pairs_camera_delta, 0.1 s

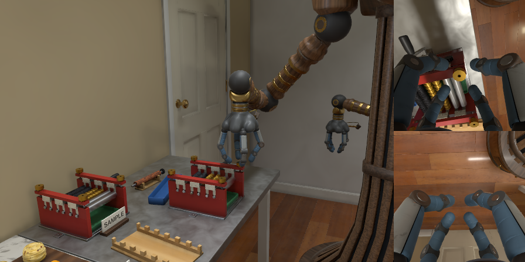R 820 106 1959, 4 97 24, -96 10 -25, 31, tips 0 -25 178, 26 0 179, 0 26 178, -26 0 179. L 161 101 1234, 3 97 23, 100 -4 4, 60, tips 0 40 179, 40 0 179, 0 -40 179, -39 0 179. Base. Camera 1309, -3 -97 -23

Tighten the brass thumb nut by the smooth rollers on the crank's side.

R: position x=+0 y=+0 z=+0 thumb thumb_x=+0 thumb_y=+0 thumb_z=+0 index index_x=+0 index_y=+0 index_z=+0 middle middle_x=+0 middle_y=+0 middle_z=+0 ring ring_x=+0 ring_y=+0 ring_z=+0 | L: position x=-5 y=-29 z=-10 rotation rx=-0.1 ry=+0.0 rz=-0.1 grip=+1 thumb thumb_x=+0 thumb_y=+0 thumb_z=+0 index index_x=+0 index_y=+0 index_z=+0 middle middle_x=+0 middle_y=+0 middle_z=+0 ring ring_x=+0 ring_y=+0 ring_z=+0 | base forward=+0 left=+0 turn_left=+0.0
